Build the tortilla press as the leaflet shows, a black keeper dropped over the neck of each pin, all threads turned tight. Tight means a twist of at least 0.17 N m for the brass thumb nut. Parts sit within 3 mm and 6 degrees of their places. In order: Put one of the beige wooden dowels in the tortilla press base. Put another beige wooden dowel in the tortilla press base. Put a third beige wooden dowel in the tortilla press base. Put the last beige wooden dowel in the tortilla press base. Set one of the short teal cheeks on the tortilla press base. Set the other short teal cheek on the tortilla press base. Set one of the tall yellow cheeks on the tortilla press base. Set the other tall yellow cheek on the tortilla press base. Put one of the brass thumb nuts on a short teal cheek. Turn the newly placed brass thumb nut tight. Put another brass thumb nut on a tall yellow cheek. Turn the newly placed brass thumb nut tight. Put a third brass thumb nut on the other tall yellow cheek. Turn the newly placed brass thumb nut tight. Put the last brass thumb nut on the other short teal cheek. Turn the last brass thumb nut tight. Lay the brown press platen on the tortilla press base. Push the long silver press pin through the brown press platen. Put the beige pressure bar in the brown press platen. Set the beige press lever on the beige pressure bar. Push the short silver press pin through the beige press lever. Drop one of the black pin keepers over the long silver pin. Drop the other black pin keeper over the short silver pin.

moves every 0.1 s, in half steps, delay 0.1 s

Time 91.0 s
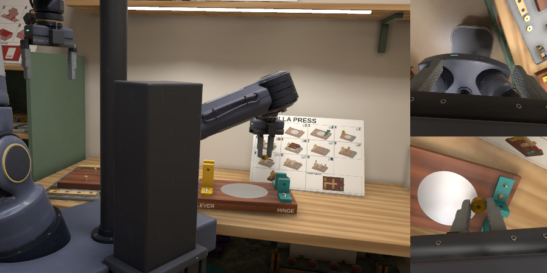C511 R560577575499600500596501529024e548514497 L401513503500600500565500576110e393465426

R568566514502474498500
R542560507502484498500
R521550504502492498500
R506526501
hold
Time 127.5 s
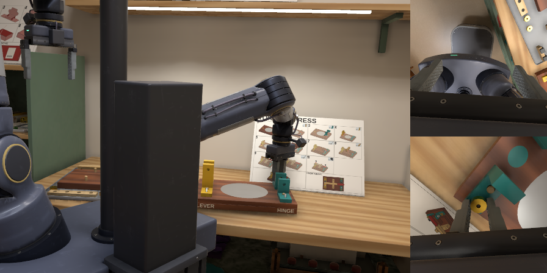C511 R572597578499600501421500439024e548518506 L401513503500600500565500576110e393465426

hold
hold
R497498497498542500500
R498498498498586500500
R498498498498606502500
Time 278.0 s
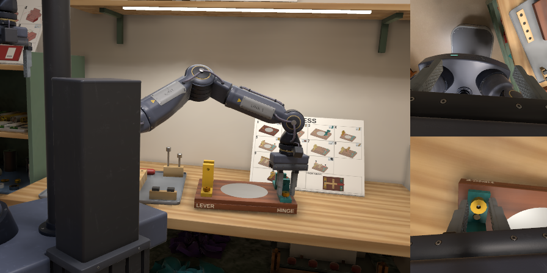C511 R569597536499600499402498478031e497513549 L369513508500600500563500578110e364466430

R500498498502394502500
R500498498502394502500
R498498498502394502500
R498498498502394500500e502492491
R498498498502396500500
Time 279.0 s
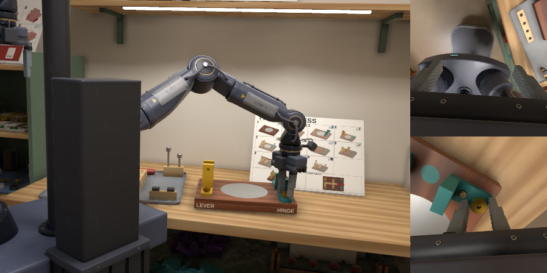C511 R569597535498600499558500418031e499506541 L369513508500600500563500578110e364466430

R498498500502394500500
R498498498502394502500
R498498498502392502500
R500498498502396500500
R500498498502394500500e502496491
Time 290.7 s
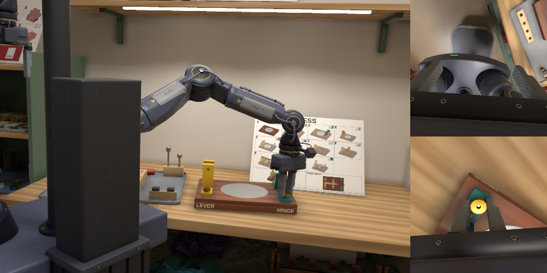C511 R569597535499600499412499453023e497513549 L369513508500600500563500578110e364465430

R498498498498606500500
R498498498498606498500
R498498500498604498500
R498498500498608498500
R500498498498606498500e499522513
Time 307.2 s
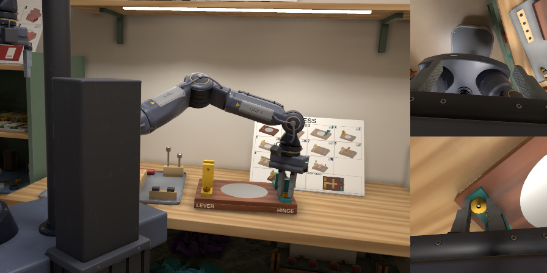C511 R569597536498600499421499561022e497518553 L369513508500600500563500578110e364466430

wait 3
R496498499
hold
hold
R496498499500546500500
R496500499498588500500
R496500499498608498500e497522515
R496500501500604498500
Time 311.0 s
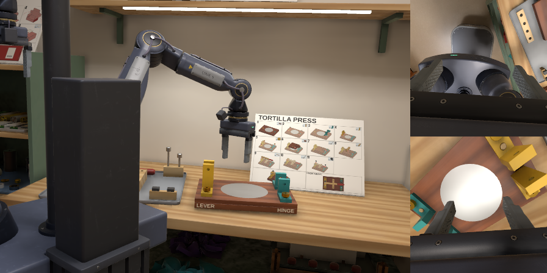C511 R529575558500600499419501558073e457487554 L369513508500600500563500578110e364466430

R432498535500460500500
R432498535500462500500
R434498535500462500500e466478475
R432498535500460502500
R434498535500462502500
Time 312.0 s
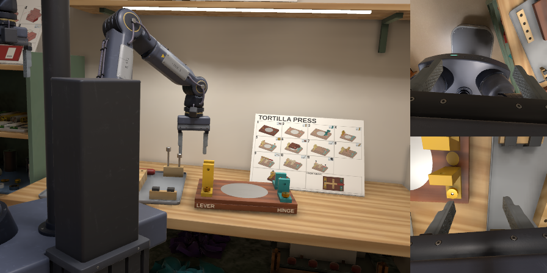C511 R493575577500600498401500490073e439474539 L369513508500600500563500578110e364466430

R432498535502462502500
R432498535500460502500
R433498533500462500500
R431498529500462500500
R429498523500460502500
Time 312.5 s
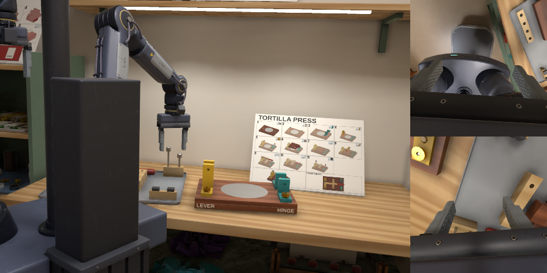C511 R475575587500600499410500456073e434473536 L369513508500600500563500578110e364466430

R429498513500460502500
R428498507502462502500
R425498502502462500500
R424498498500462500500
R424498498500462500500
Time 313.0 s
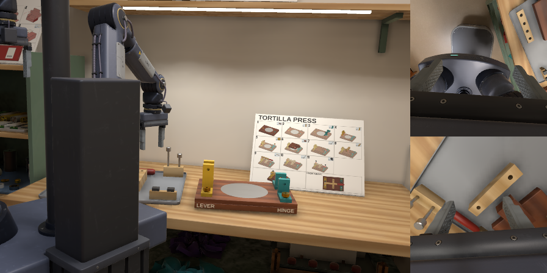C511 R455575591500600500432500426073e431471532 L369513508500600500563500578110e364466430

R424498498500462502500
R424498498500460502500
R424498498500460502500
R424496498500460500500
R426496497500462500500
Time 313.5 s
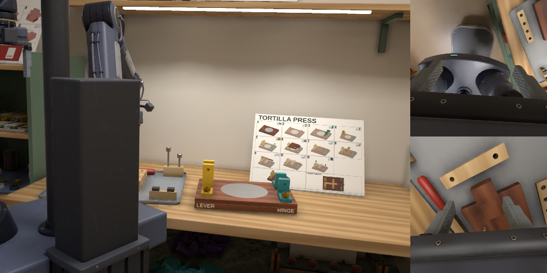C511 R434575592500600500464500407073e427471529 L369513508500600500563500578110e364466431

R423498496500462502500
R432502496500466502500
R453516498500476502500
R477528499500488500500
R491520498
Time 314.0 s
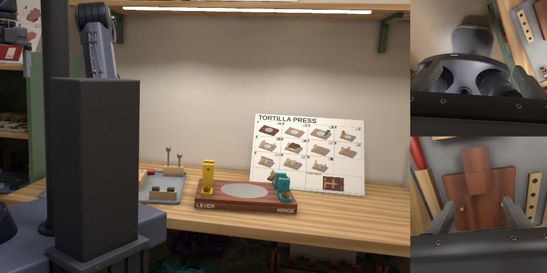C511 R417577591500600500494500400073e422472529 L369513508500600500563500578110e364466430

R497506497
hold
hold
hold
hold
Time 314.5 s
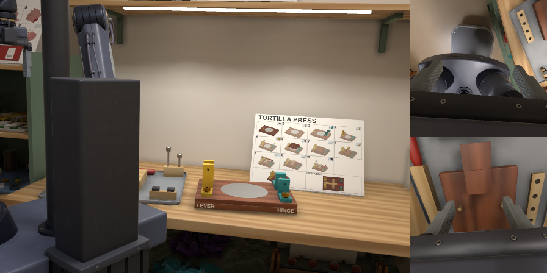C511 R415580591500600499496499400073e420473530 L369513508500600500563500578110e364466430

R502498498
R503498497
hold
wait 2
R501522496500498500500
R501546496
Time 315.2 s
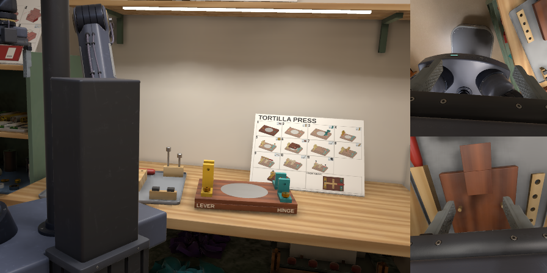C511 R416580591500600499496499400073e420473530 L369513508500600500563500578110e364466430

R499562496
R499562496502500500500
R501556496
R501548496
R502544498
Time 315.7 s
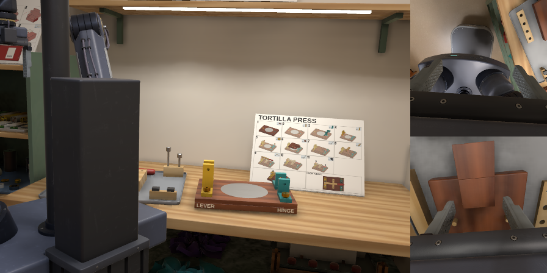C511 R416595591500600500497500400073e414478538 L369513508500600500563500578110e364466430

R502538498
R502522498
hold
hold
R500498498500498500460
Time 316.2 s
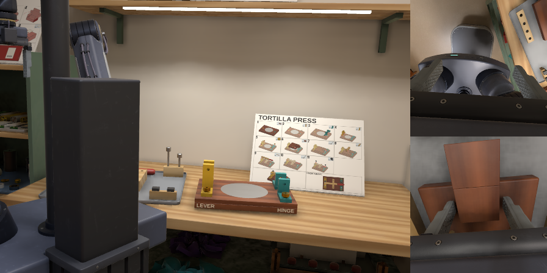C511 R416603591500600500497500400073e412482543 L369513508500600500563500578110e364466430

R500498498500498500460
R500498498500500500460
R499498496502500500460
R500498498502500500460
R500498498500500502490
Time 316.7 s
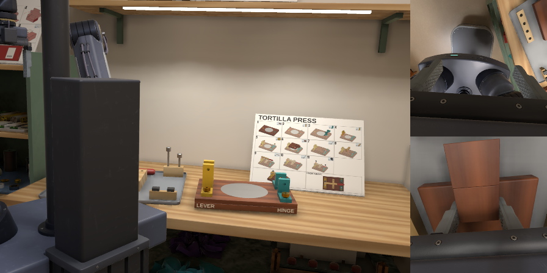C511 R416603591500600500497500400054e412482543 L369513508500600500563500578110e364466430

R502494498500500502490
R502472498500500500490
R500446498
R498418498 L501498494
R500398498
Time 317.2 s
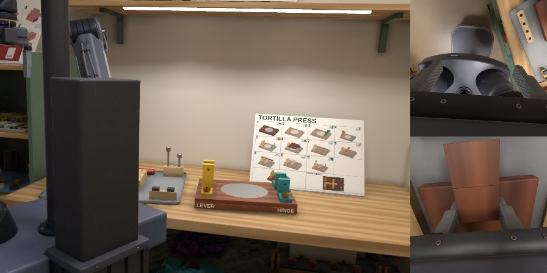C511 R416598591501600499497499400054e413480540 L369513508500600500563500578110e364466430

R503388497
R512384499502502502500
R537396502
R565414507500502502500
R592446509
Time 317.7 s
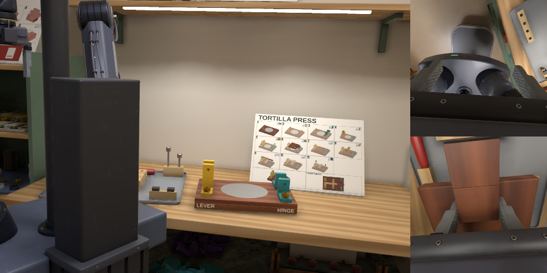C511 R419571591501600500497500400054e426470525 L369513508500600500563500578110e364466430

R606474510
R615488510
R612492509
R615496510500502502500
R613496511
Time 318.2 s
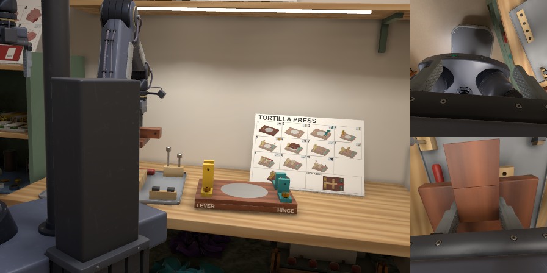C511 R447564594501600500496500400054e442468525 L369513508500600500563500578110e364466430

R613494511
R612494509
R614494508
R615494510502502500500
R615494510
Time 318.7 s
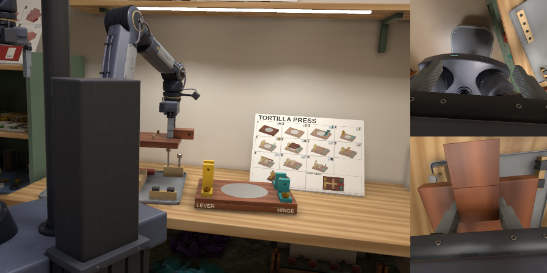C511 R477565598500600500496500400054e443473536 L369513508500600500563500578110e364466430

R612494507
R615494504
R613496501
R613494484
R607494467500502500500
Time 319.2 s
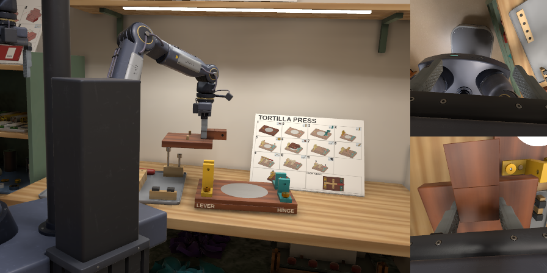C511 R508565601500600500495500400054e450484552 L369513508500600500563500578110e364466430

R599494444
R587494426
R576492414
R574492405500502502500
R570494405
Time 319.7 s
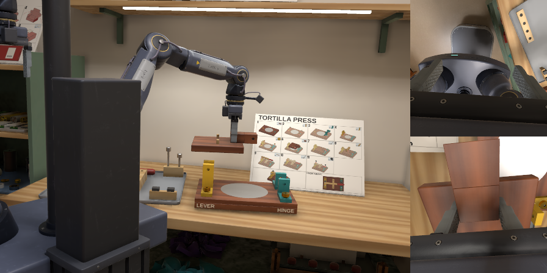C511 R533565586501600500495500400054e463490555 L369513508500600500563500578110e364466430

R570496405
R566504408500502500500e546522496
R561516413
R539550443
R517578472
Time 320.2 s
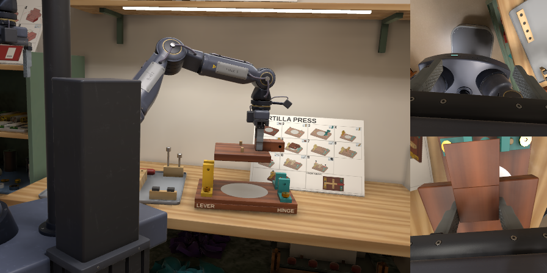C511 R552567562500600500494500400054e475494552 L369513508500600500563500578110e364466430

R502580491
R497558497500502502500
R496528499
hold
R498494498
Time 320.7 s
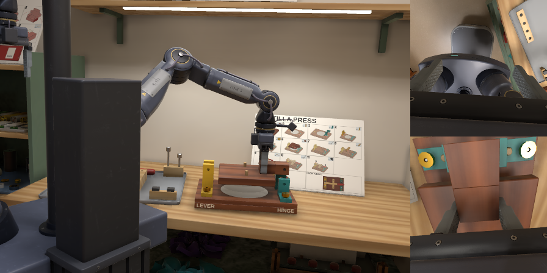C511 R554584559501600500493500400054e479500555 L369513508500600500563500578110e364466430

hold
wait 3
R496494499
hold
R498494498
hold
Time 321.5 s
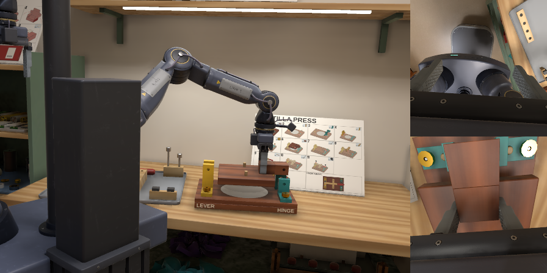C511 R554584559501600500493500400054e479500555 L369513508500600500563500578110e364466430

R500496498501500504500
R499500496
R499510494
R496518493
R497518495498498502500
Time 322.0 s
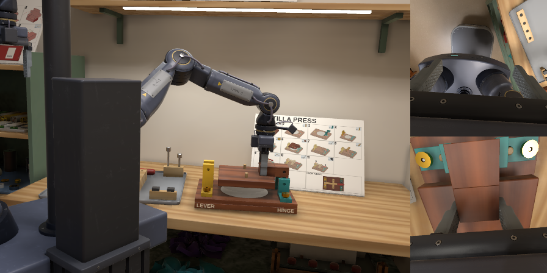C511 R554586558500600500493500400054e480501555 L369513508500600500563500578110e364466430

R499518496
R500520498
R498522498
R498522498
R497516497
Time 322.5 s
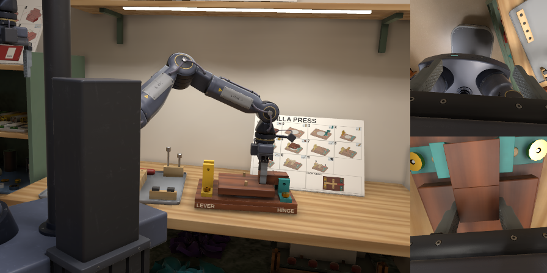C511 R554593558499600500493500400054e482504557 L369513508500600500563500578110e364466430

R497506497
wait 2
R498498498
R498500498500500498510
hold
R498500498500500500500
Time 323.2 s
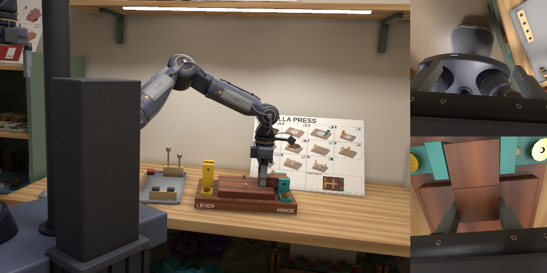C511 R554595558500600500493500400054e482505557 L369513508500600500563500578110e364466430

hold
R500492498
R500468498
R494444501500500500476
R470442523502500508500
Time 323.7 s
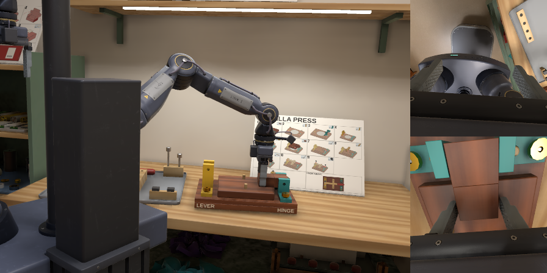C511 R554593558500600500493500400064e482504557 L369513508500600500563500578110e364466430

R444456545501500516500
R424468563501500522500e471490510
R411476572502498526500
R408482575502498528500
R406482575502498528500
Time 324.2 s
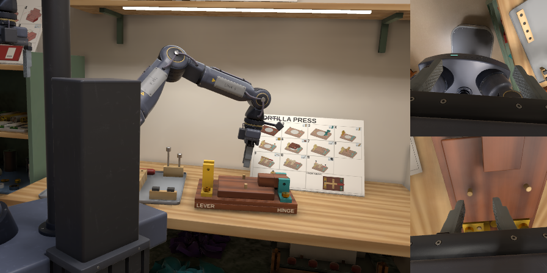C511 R539582571485599501494500400040e474498557 L369513508500600500563500578110e364466430

R408482575502500528500
R407482573502500528500
R407482573502498528500
R409482573504498528500
R409480573504500528500
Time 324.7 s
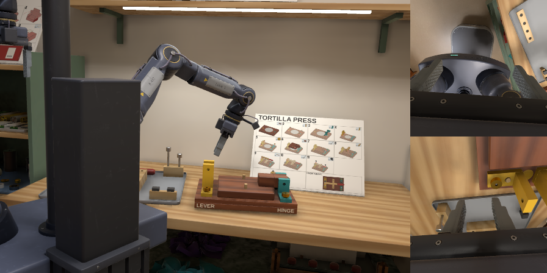C511 R514577591461592501495499400040e470498559 L369513508500600500563500578110e364466430

R411478572502500526500
R410478574502498526500e489522523
R409480573502498528500e489526525
R413480570502500526500
R418484567501500524500
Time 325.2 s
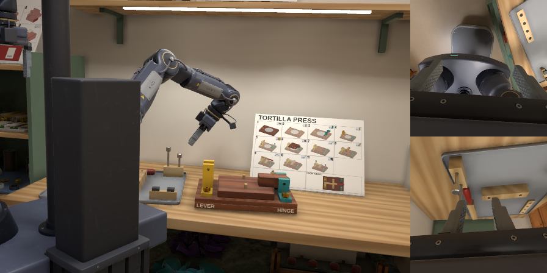C511 R489572611439580502496500400040e466502564 L369513508500600500563500578110e364465430

R443502547502500518500
R467520526502500512500
R487518507
hold
hold
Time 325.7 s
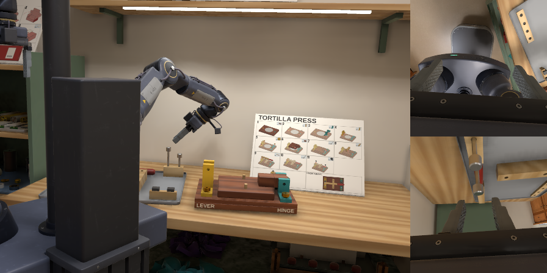C511 R476574623429570502497500400040e466508568 L369513508500600500563500578110e364465430

R502498498
R502500498
hold
hold
R501498496
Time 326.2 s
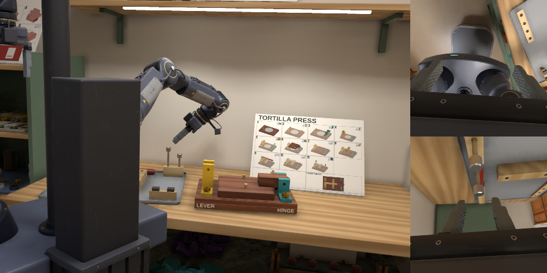C511 R476574623429570502497500400040e466508568 L369513508500600500563500578110e364465430

hold
hold
R501498496
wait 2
R489510498
R477522499
R471526498
R475524497
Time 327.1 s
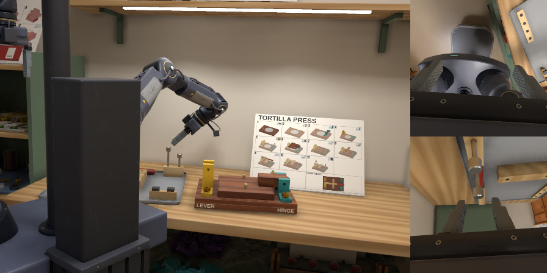C511 R474577623429570502497500400040e465508568 L369513508500600500563500578110e364465430

R477520497
R479518498
R487510499
hold
hold
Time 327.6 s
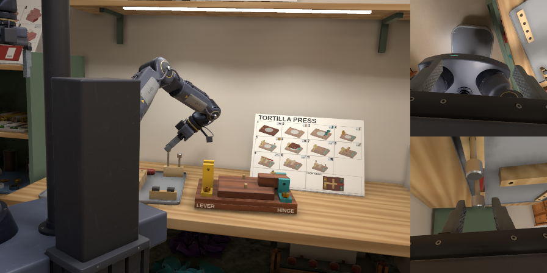C511 R468582623429570502497500400040e462507569 L369513508500600500563500578110e364465430

R501496496500500500460
hold
hold
hold
hold
hold
